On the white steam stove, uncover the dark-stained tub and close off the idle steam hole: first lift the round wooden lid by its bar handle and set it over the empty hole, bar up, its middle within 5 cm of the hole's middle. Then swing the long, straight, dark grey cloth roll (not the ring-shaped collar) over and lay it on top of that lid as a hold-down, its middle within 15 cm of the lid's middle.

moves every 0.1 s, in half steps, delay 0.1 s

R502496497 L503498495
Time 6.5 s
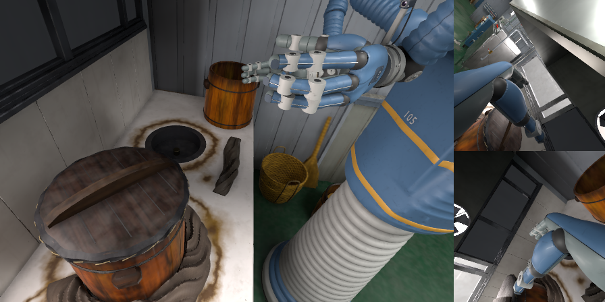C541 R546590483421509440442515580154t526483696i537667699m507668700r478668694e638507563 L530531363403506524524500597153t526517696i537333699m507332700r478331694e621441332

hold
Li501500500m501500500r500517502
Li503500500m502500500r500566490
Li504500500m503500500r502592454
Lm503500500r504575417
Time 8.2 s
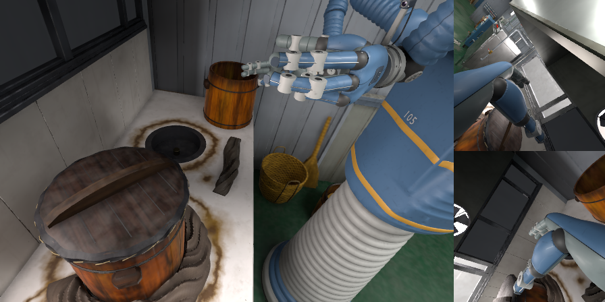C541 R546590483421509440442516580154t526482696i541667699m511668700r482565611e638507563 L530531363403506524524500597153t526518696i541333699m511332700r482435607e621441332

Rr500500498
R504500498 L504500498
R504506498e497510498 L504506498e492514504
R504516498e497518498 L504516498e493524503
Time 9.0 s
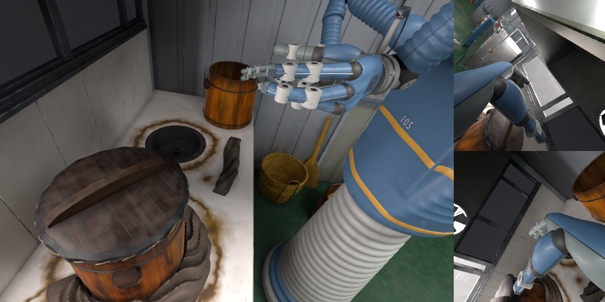C541 R546596483421509440442516580154t526482696i541667699m511668700r482565607e638512563 L530536363403507524524500597153t526518696i541333699m511332700r482435607e621446332

R502558497e491560496 L502560497e484562509
R502558497e492560497 L503558495e487562508
R504556498e494558498 L505554496e488560506
R504548498e497552498 L505548496e493556503
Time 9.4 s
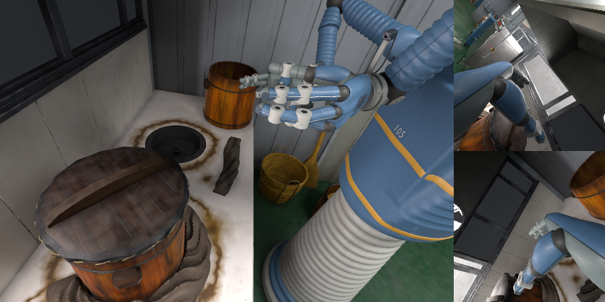C541 R546606483421509440442516580154t526482696i541667699m511668700r482565607e637522563 L530547363403506524524500597153t526518696i541333699m511332700r482435607e620456333

R504546498e497550498 L504548498e493556503
R502546497e497550498 L502548497e493556503
R502546497e497550498 L502548497e493556503
R502546497e497548498 L502546497e494554501
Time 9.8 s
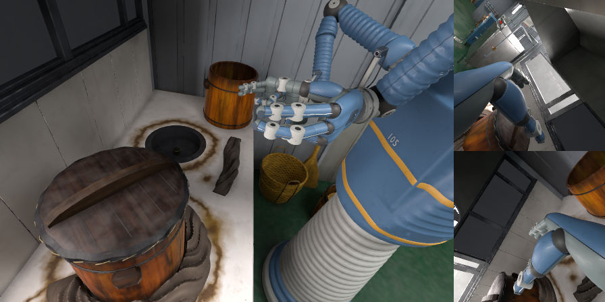C541 R546615483421509440442516580154t526482696i541667699m511668700r482565607e637531563 L530556363403506524524500597153t526518696i541333699m511332700r482435607e619465333

R502544497e498546499 L502544497e496552499
R502544497e498546499 L505544496e496552499
R504546498e497550498 L505548496e493554503
R504546498e497550498 L505548496e493556503
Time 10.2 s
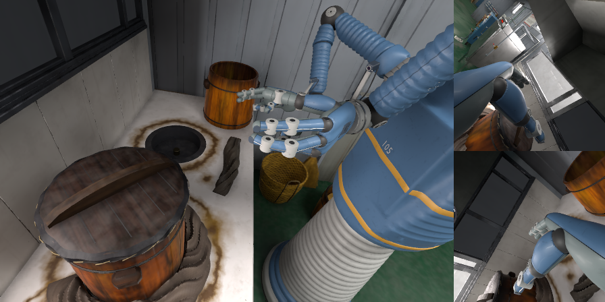C541 R546624483421509440441516580154t526482696i541667699m511668700r482565607e637540563 L530564363403506524524500597153t526518696i541333699m511332700r482435607e620474333

R504550498e497552498 L502550497e492556504
R502546497e497550498 L502548497e493556503
R502548497e497550498 L502548497e493556503
R502544497e498548499 L502546497e496554499
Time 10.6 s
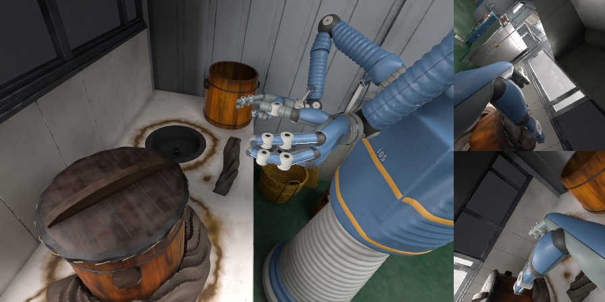C541 R546634483421509440442516580154t526482696i541667699m511668700r482565607e637551563 L530575363403506524524500597153t526518696i541333699m511332700r482435607e619485333

R502546497e498548499 L504546498e496554499
R502548497e497550498 L504548498e494556501
R504550498e497552498 L504550498e493558503
R504550498e497554498 L502550497e493558503
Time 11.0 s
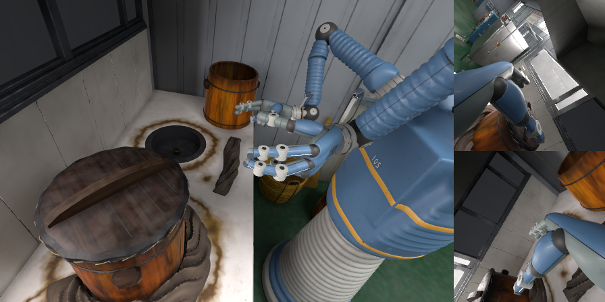C541 R546642483421509440441516580154t526482696i541667699m511668700r482565607e637558563 L531582363403506524524500597153t526518696i541333699m511332700r482435607e620491333

R502548497e498552499 L502550497e493556503
R502546497e498550499 L502548497e494554501
R502546497e498550499 L502548497e494554501
R501542498e501546498 L502544497e498552499
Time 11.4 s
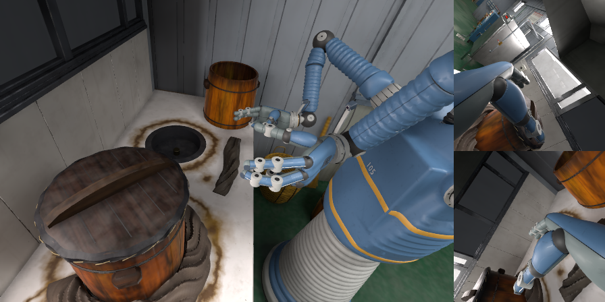C541 R546651483421509440442516580154t526482696i541667699m511668700r482565607e637567563 L530591363403506524524500597153t526518696i541333699m511332700r482435607e620500333

R501536498e504542501 L502536497e503548495
R503526500e504532501 L504526498e503538495
R504516498e501520498 L504516498e500526497
hold
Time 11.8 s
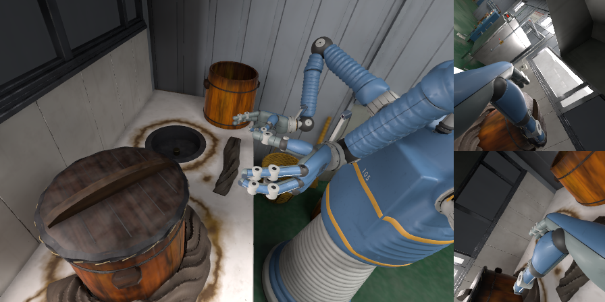C541 R546657483421509440442516580154t526482696i541667699m511668700r482565607e638574563 L530598363403506524524500597153t526518696i541333699m511332700r482435607e621508332

hold
hold
R490488493504498498500t500503501i500493501m500497500 L495498497496504499500t500497501i500507501m500503500
R476476488511498495500t500511502i500485501m500488500 L486498495490508498500t500489502i500515501m500512500
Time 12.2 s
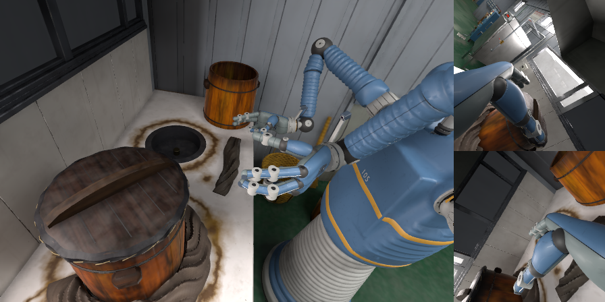C541 R546658483421509440442516580154t526482696i541666699m511668700r482565607e638575563 L530599363403506524524500597153t526518696i541334699m511332700r482435607e621509332

R459460481517496493500t500512502i501486501m500488500 L475496494483512496500t500488502i501514501m500512500
R451450476522494489500t500511500i501489500m500488500 L464496492477516494500t500489500i501511500m500512500
R445442474525494488500t500510500i500489500m500488500 L456496494472520495500t500490500i500511500m500512500
R443440473526494487500t500510500i500489500m500488500 L449496493466524493500t500490500i500511500m500512500
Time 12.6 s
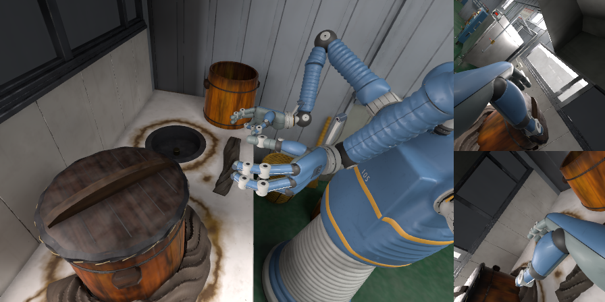C541 R539652480423519439440511579127t527497698i542648700m511653700r482565607e637565559 L525599364406511531532510594127t527503698i542352700m511348700r482435607e622509330

R449438472526494487500t500511500i500489500m500488500 L447496495464524492500t500489500i500511500m500512500
R456438469526494487500t500510500i500489500m500488500 L450494495464524492500t500490500i500511500m500512500
R466434469527494489500t500510500i500489500m500488500 L458494490464524492500t500490500i500511500m500512500
R472434466527494489500t500510500i500488500m500488500 L466494489464524492500t500490500i500512500m500512500
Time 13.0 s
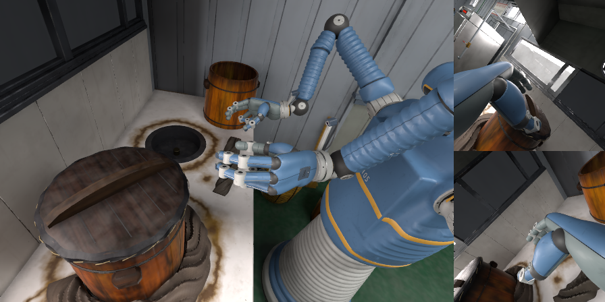C541 R530643475428534439437504577098t527510698i542633700m511636700r482565607e639546549 L516599364412522542547528584098t527490698i542367700m511364700r482435607e625507326

R479432464527494489500t500509500i500488500m500488500 L471496485464524492500t500491500i500512500m500512500
R483432461526496487500t500509500i500488500m500488500 L477494484464524492500t500491500i500512500m500512500
R485432463526496487500t500510500i500494500m500488500 L477496484464524492500t500490500i500506500m500512500
R483432461527494489500t500510500i500494500m500495500 L477494484464524492500t500490500i500506500m500505500
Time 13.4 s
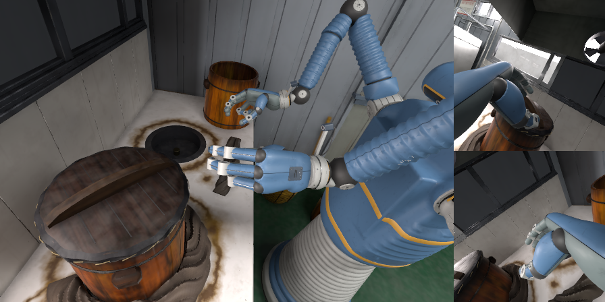C541 R526633470434549443434498575070t527522698i542617700m511620700r482565607e643527533 L510600363421536549561542568070t527478698i542383700m511380700r482435607e630505320

R479432464527494489500t500510500m500495500 L474496484464524492500t500490500m500505500
R474434464527494489500t500499500i500498500m500499500 L472494488463524494500t500501500i500502500m500501500
R469434464525494488500t500507499i500495499m500493499r500500498 L468494490463524494500t500494499i500505499m500507499r500500498
R467434463525494488500t500504500i500499500m500498500r500500499 L465494490463522494500t500496500i500501500m500501500r499500500
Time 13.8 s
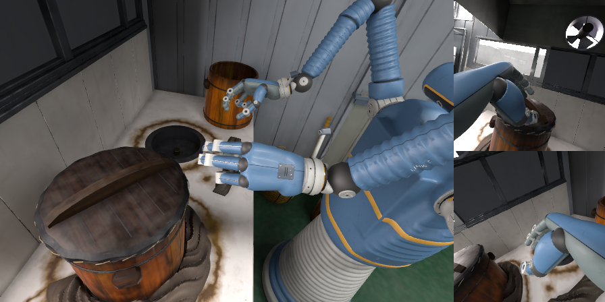C541 R522623464440562448430492571058t526530698i542613700m511614700r482565607e650510512 L506600362430550551572552546058t526470698i542387700m511386700r482435607e634503313

R465436466527494489500t500506500r500500501 L463494494463522494500t500494500r500500501
R465436466527494489500t500505499i500499499m500499499r499500500 L463494494463524494500t500495500i500501500m500501500r500500501
R465436466527494489500t500501500i500501500m500501500r500500501 L462494495464524492500t500498500i500499500m500499500
R465436466527494489500 L462494495463524494500m500499500
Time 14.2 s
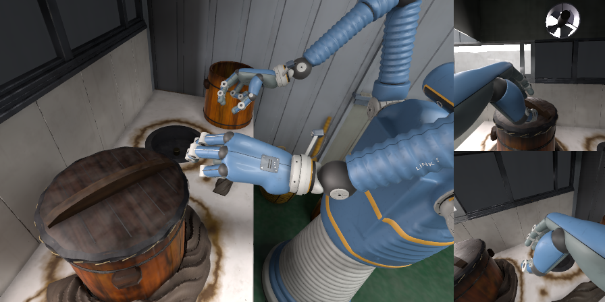C541 R516614458448573456426488566047t527538698i542611699m511611699r481565606e656500487 L499601361441564548579556522048t527463698i542389700m511388699r482435607e636503309

R464436465527494489500 L461492497463524494500
R464438468527494489500 L460494499465524495500
R462438466526494491500 L458494500465524495500
R466442469526494491500 L458494500465524495500
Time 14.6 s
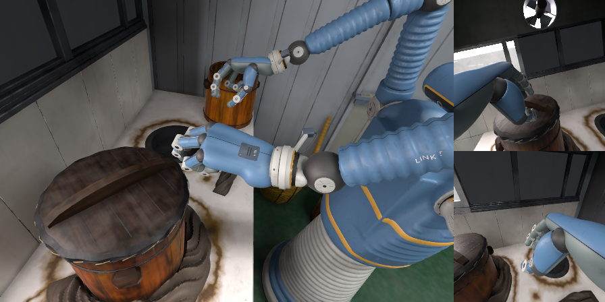C541 R509604453457583466422485560050t527536698i542612700m511613699r482565607e660499457 L492602360451577541584554497049t527463698i542388700m511387699r482435607e635505303

R471450472522496493500 L457494502465524495500
R479458478518498495500 L450498502465524495500
R489474488511498498500 L433502502466524496500
L413508498468524497500
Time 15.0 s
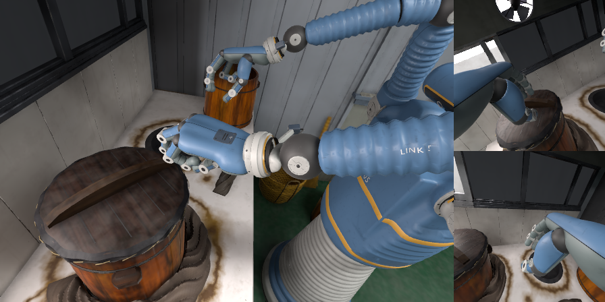C541 R504596448463590475419482556050t527536698i542612700m511613699r482565607e659504435 L484603360461588529584547472049t527463698i542388700m511387699r482435607e629511292

L398512492470522498500e375636420
R501498506 L389516488474522499500e374632464
R502496504499500502500 L388518490476520500500e378616507
L389522495476522500500e379612537
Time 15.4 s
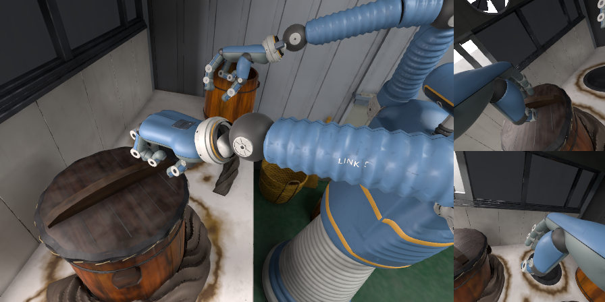C541 R503595448463590477419481556050t527536698i542612700m511613699r482565607e659505432 L466606358469594515580535452049t527463698i542388700m511387699r482435607e610531279

L392520498477520501500e383610560
L402520497477518501500e391606575
R505498503 L412520497480514501500
L427516500483512503500
